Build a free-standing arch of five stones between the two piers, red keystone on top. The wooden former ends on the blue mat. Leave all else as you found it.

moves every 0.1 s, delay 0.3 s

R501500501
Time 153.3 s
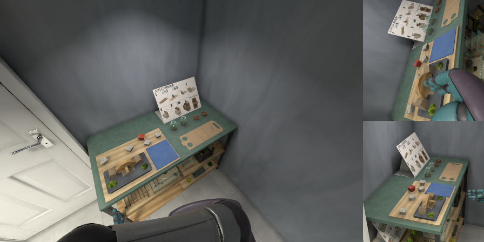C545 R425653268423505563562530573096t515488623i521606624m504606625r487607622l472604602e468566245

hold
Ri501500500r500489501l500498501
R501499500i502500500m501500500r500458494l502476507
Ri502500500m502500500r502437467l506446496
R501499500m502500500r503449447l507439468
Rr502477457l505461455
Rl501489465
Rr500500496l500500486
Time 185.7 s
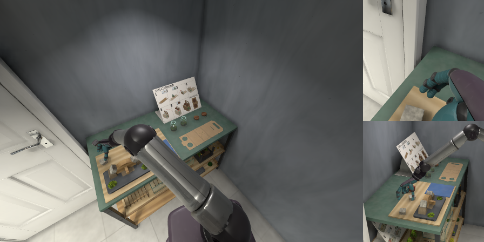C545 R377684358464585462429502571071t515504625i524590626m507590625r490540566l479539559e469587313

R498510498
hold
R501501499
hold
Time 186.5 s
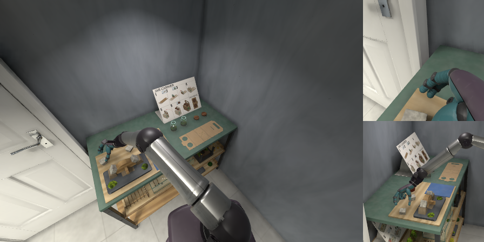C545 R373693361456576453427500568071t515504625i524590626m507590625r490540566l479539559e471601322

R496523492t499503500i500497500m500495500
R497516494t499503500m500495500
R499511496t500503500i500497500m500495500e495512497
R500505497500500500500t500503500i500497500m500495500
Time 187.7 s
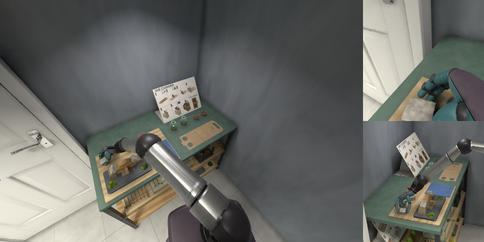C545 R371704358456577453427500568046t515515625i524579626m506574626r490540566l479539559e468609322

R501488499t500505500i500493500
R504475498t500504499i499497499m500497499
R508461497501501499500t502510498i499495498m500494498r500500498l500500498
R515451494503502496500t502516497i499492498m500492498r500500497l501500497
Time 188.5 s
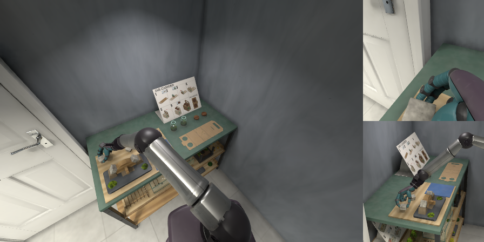C545 R374690356458579456428500570035t515521624i524571626m507572625r490540563l479539557e471591318

R542464480512508485500m500493498r500500497l500500498
R545470478512508485500
R548478476512508486500t502517496r500501497l500501498
R542494478510507488500
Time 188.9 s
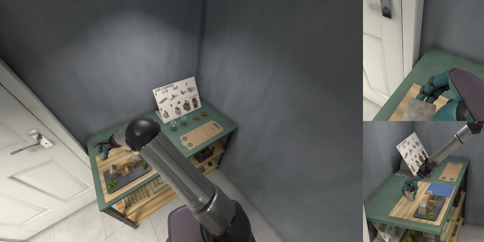C545 R384676352466588468434501575035t515521625i524571626m506571625r490540561l479540555e473573306

R530515482508506491500
R516527489505503494500r499501499l500501499
R507527494
R503517498
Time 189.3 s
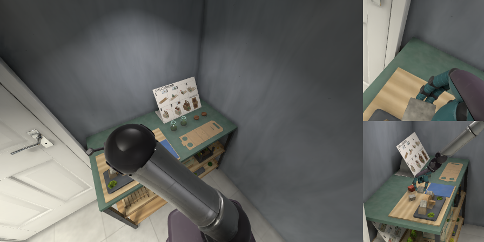C545 R400669345478596484442500581035t515521625i524571626m506571625r490541558l479541552e475559286

Rr500501499
hold
hold
hold
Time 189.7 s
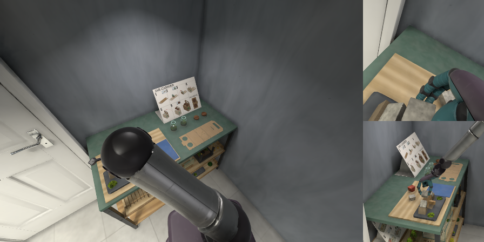C545 R404678342483598489444500583035t515521625i524571626m506571625r490542557l478542551e473561287

R500506499501500498500
R499511499502500497500
R497514497502500496500
R498512498502500497500
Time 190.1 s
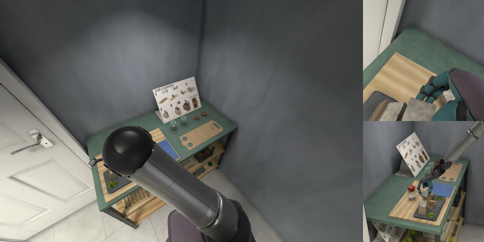C545 R404678342483598489444500583035t515521625i524571626m506571625r490542556l478542551e473561287

R500509498
R501506499
hold
hold
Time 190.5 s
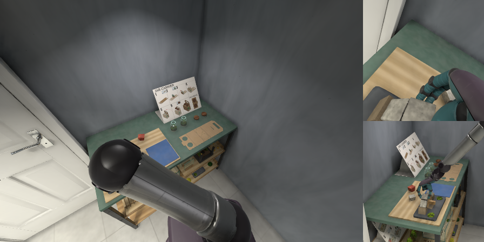C545 R403683342488599491444500583035t515521625i524571626m506571625r490542556l478542551e467566282

hold
R501502498t501513498i499493499m500495499
R501503498t500504500i500498500m500498500
Rt500499500i500501500m500501500
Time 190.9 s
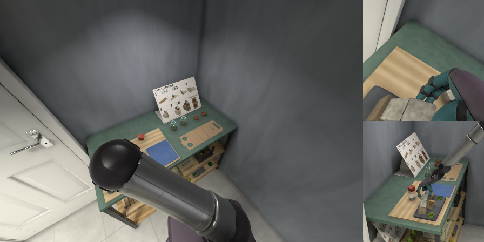C545 R403684342487599492444500583035t515521625i524571626m506571625r490542556l478542551e467566282

Rt500497500i500503500m500503500
Rt500495500i500505500m500505500
Rt500485499i500518499m500518500r500500503l500499501
Rm500516500r500499504l501498505
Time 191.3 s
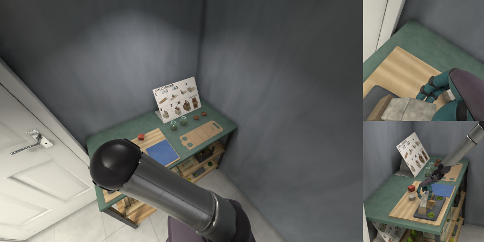C545 R403684342488599492444500583038t515519625i524572626m506572625r490542556l478542551e467567283

Rm500511500r500498507l500499504
Ri500503500r500499504l500499503
Rt500499500r500501503l500500502
Rr500500502
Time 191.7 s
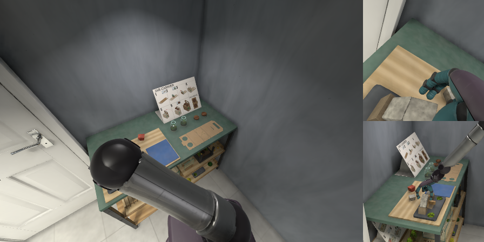C545 R403685342488599491444500583068t515506624i524589625m506588625r490542559l479540554e467567283

Rr500499503l501500502
hold
Rl500500502
R501497499
R500491499
R500482500l501499501
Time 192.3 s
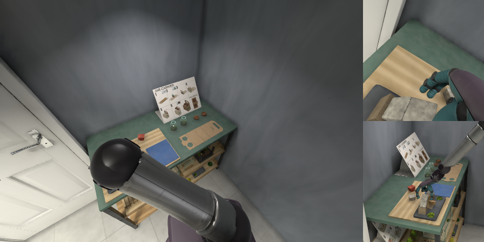C545 R403685342488599491444500583071t515504624i524590625m506590625r490540566l479540558e467567283

R499467504
R500457511500502501500
R503458522500509501500e491505465
R506469531500516502500e484516470
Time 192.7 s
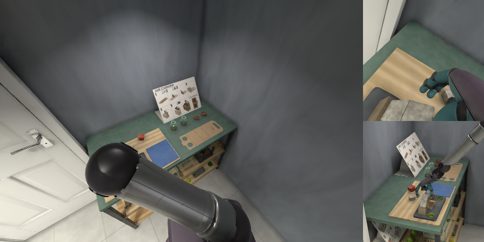C545 R403681342488599491444500583071t515504624i524590625m506590625r490540566l479539559e467566280

R507483535500520503500e478526478
R507495536500522503500e477531487
R508503534500522503500e477536491
R508509532500522503500e477540494
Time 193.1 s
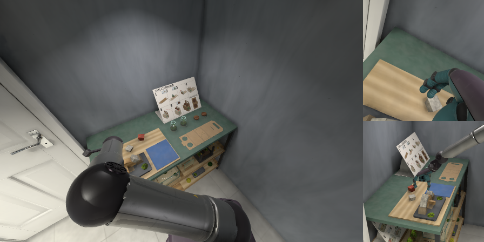C545 R403668351485599493454499589071t515504624i524590625m506590625r490540566l479539560e464567269

R508512529500522503500e477544496
R507515528500522503500e478547497
R507517526500522504500
R506520526500522504500
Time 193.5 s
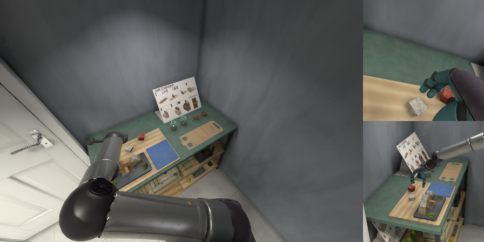C545 R405669363480598497480499598071t515504624i524590625m506590625r490540566l479539560e457578265

R506524525500522503500
R505529524500522503500
R504534521500519503500
R503535517500515503500
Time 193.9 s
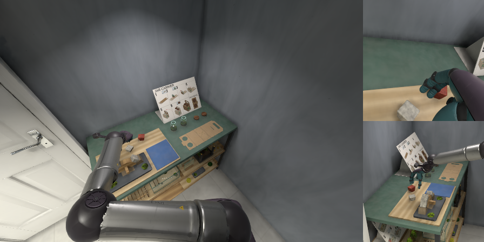C545 R407676373476597502507499600071t515504624i524590625m506590625r490540566l479539560e450594265

R502530510500509502500
R501521505
R500511501
hold
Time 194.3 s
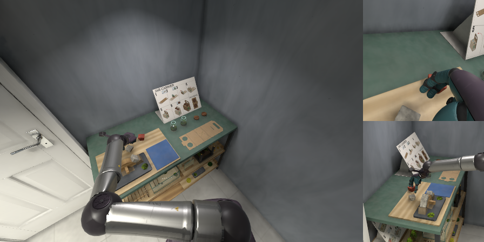C545 R408688380474596508529500596071t515504624i524590625m506590625r490540566l479539560e447611269

hold
hold
R500510500t500507500i500495500m500495500
R499521501501499499500e499520504
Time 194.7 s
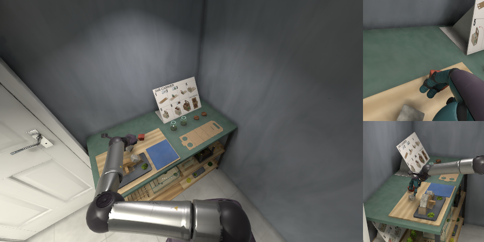C545 R407692381474596508531500595071t515504624i524590625m506590625r490540566l479539560e446616271

R498528501t500506500i500495500m500495500e500525505
R498525501t500506500i500495500m500495500e501522503
R499517500i500495500m500495500e501514503
R500511499t500504500i500495500m500495500e500510504
R500505499t500504500i500495500m500495500e500505503
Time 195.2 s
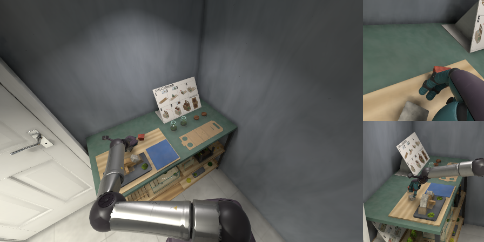C545 R407698382474596509530500595060t515510624i524585625m506585625r490540566l479539560e446621272

Rt500504500i500495500m500495500e500505501
Ri500495500m500495500
Rt500504500i500495500m500495500
Ri500495500m500495500
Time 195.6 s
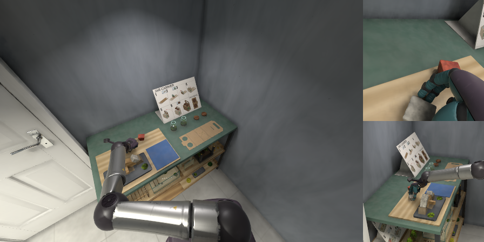C545 R406704382474596509530499595047t515516624i524578625m506578625r490540566l479539560e446625273

Rt500503500i500495500m500495500
Rt500499500i500499500m500499500
R501497499t500505499i500498499m500498499l500500499
R501491498500499501500t501512498i499496499m500496498r500500497l500500498
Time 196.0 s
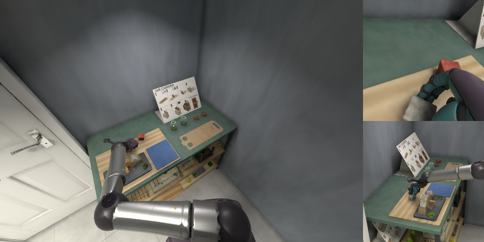C545 R406704382474596509530499595038t515519624i524572625m506572626r490540566l479539560e446625273

R502483497500498501500t501516497i499493498m500493497l501500497
R505472493499493504500i499493499r500500497
R507465488499487508500t501515497i499492498m499492498r500500497l501501497
R510466484498483510500i499492499r500500497e513417513
R511471482499483510500r500500497l500500498
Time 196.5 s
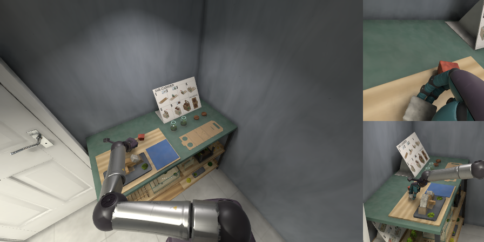C545 R406702382474596508529500596036t515521624i524572625m507571625r490540564l479539558e446623272

R510480483499485508500m500493498r500500497l500500498
R508485486499488506500
R509494489498491503500r500501498l500501498e548446561
R506492490499492503500e556456567
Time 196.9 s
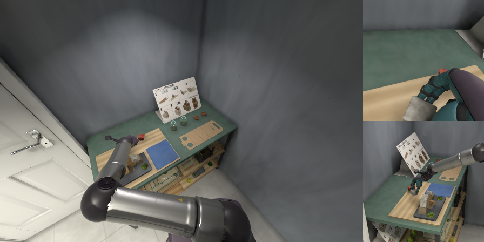C545 R408691377463593501512504599035t515521624i523571625m506571625r490540560l479540555e450597277

R503489491500492505500e557468563
R501485490500492506500r499501499l500501499e554478554
R504486486499488507500e559486554
R506484482499485509500e569492557
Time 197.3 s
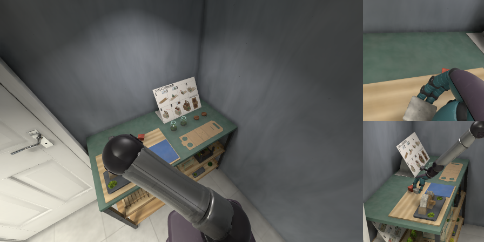C545 R411688373458591495500506600035t515521624i523571625m506571625r490540558l479540552e467575297

R509481480498482511500r500501499l500501499e578499558
R510480477498480512500e581508554
R511479475498479513500e581517549
R512482472498479513500
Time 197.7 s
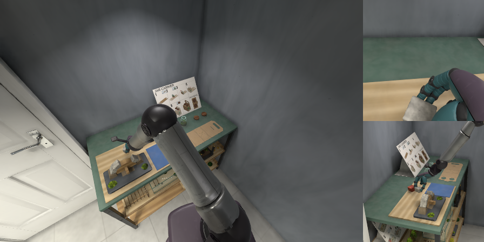C545 R412683368452587489486505599035t515521624i523571625m506571625r490541557l478541552e488568317

R514490472497480512500
R514501474497482511500
R511509482498487508500
R507513490499492506500
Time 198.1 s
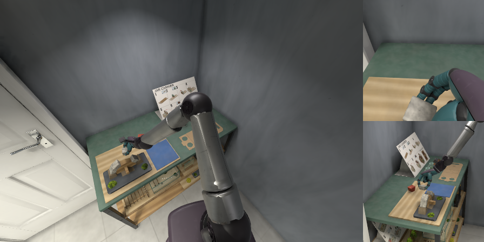C545 R415676359445580475462503592035t515521624i523571625m506571625r490542556l478542551e515571334

R504511495
R502506498499498502500
hold
R501500499
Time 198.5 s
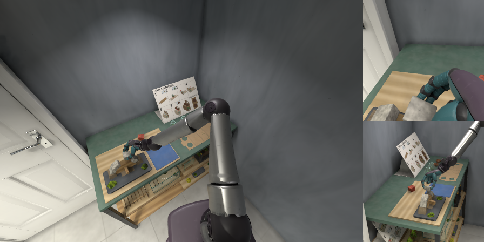C545 R418677352442573464447500585035t515521624i523571625m506571625r490542556l478542551e532585344

hold
hold
R502504500
R503510500
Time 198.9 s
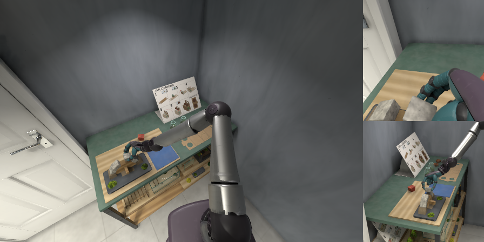C545 R418679352442572462445499584035t515521624i523571625m506571625r490542556l478542551e534589346

R503513501
R503513501500499499500
R502510500
R502507499
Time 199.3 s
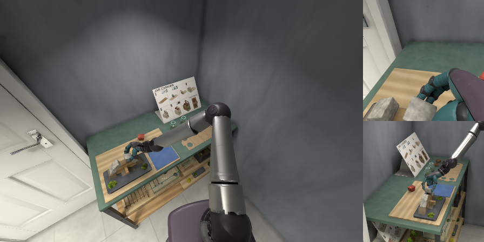C545 R419681352442572462445500584035t515521624i523571625m506571625r490542556l478542551e535590346

R502504499
hold
hold
R502501500t500513498i500494499m500494499r500501500
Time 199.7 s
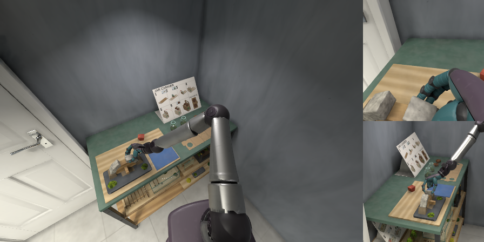C545 R419685352443573462444500583035t515521624i523571625m506571625r490542556l478542551e535594348

R502502500t500505499i500497499m500498499
R502501500t500499500i500501500m500501500r500499500
R502499500t500497500i499503500m500503500r500499500
R504493501t499496500i499505500m500505500
R507486505t499486500i500515500m500514500r500500503l500498503
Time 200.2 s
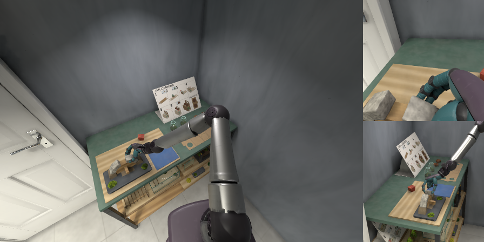C545 R419685353443573462444500583036t516520624i524571625m507571625r490543556l478542551e535595348

R513475515t500486500i500516500m500516500r500499503
R518469526500501500500t500490500r500499507l501498506
R519473540500505500500l500500504
R517483549500510500500l500500502
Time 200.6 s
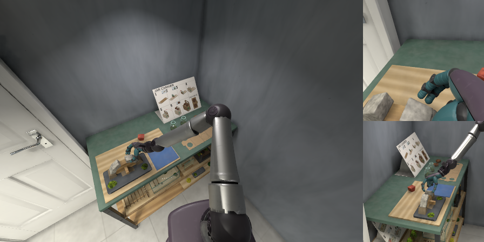C545 R421682354443573462444500583056t515511624i524582626m507581625r490541558l478541552e536593347

R513495556500514500500r500500502l500500502
R511503558501516499500r500500502
R508509558501517499500r500500502
R507512557501518499500l501500501
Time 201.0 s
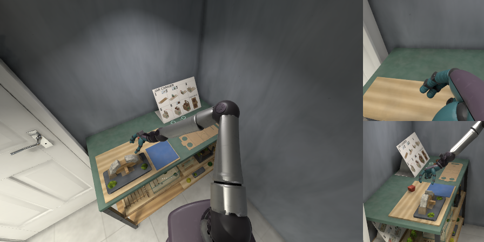C545 R426674369440573466451500587071t515504624i523590625m507590625r490540564l478540557e541587345

R505517556500518499500
R503521553501517499500
R499526545501513499500l500499501
R496529534501509499500
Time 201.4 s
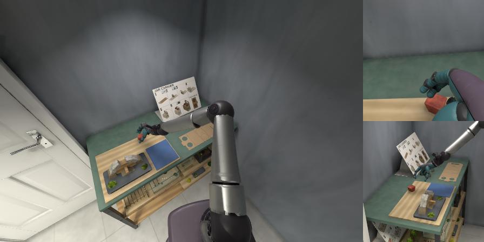C545 R428678390435574479470500595071t515504624i523590625m507590625r490540566l479540559e536587345

R495526520
R495519509501503500500
R498510502
hold
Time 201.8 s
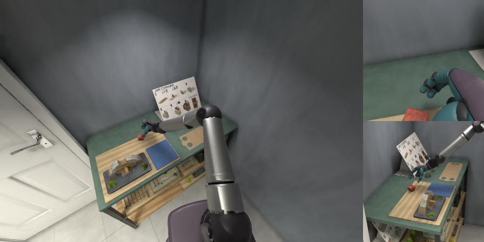C545 R428687406434574489484501599071t515504624i523590625m507590625r490540566l479539560e527594347

R501500499500500500500
hold
R501499499
R500501499t500506500i500495500m500495500
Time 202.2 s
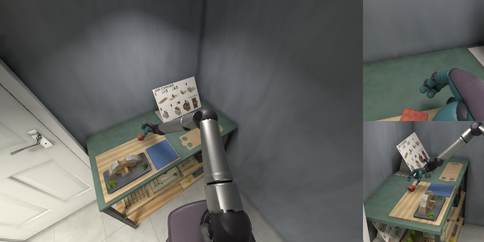C545 R427691408434574491486500599071t515504624i523590625m507590625r490540566l479539560e524598348

R497510498
R493520498t500506500i500495500m500495500
R491524497500501500500t500505500i500495500m500495500
R492523498t500505500i500495500m500495500
R494516498t500504500i500495500m500495500
R497510499t500504500i500495500m500495500
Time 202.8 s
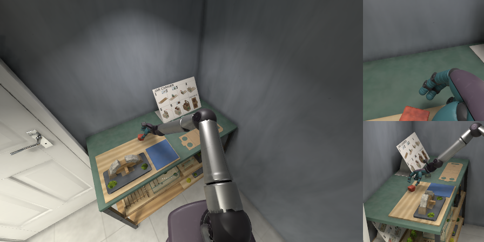C545 R425695407434574490486500599060t515510624i523585625m507585625r490540566l479539560e523601349

R499505499t500504500i500495500m500495500
Ri500495500m500495500
Rt500504500i500495500m500495500
Rt500504500i500495500m500495500
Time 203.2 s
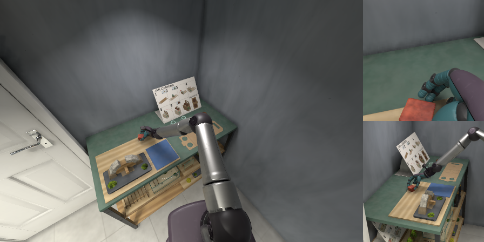C545 R423702407434574491487500599049t515515624i523579625m507579625r490540566l479539560e520607350

Rt500504500i500495500m500495500
Rt500504500i501500500m499500500
Ri500498499m500498499
R501497498t500509499i500495499m500496499r500500498l500501498
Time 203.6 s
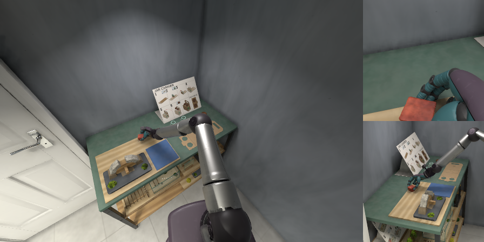C545 R422702407434574491487500599038t515519624i523572626m507572626r490540566l479539560e520608350

R501491498t501514497i499491498m500492497r500500497l501500497
R500482497t501515497l501501497
R499466491500499500500t502516496i499491498m500491497r500500497l501501497
R498453483500497500500m500492498r500500497
R496448471500494500500l500500498
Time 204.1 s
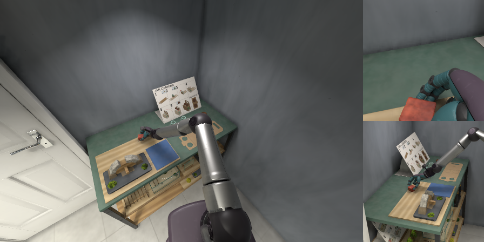C545 R423701407434574491487500599035t515521624i524571625m506571625r490540564l479539557e520606349

R494451461500491500500r500500497l500500498
R491457452500488500500
R490461448500487500500t502516497m499492498r500501497l500501498
R490466445500486500500
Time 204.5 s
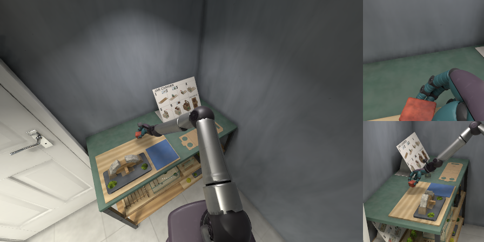C545 R422688401434574489484500599035t515521624i524571625m507571625r490540561l479540555e520594346

R490469443500485500500
R489472441500485500500r499501498l500501499
R489475440500485500500
R489483439499486500500
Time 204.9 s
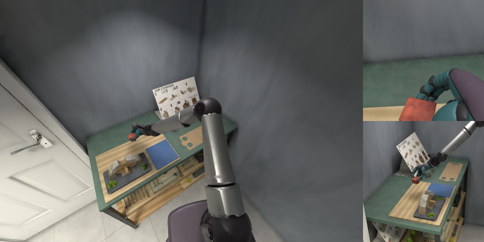C545 R418674384437575480469500595035t515521624i524571625m506571625r490541558l479541552e524580341

R490492440499487500500
R491509450499490501500r500501499
R494523464500493501500
R497528480
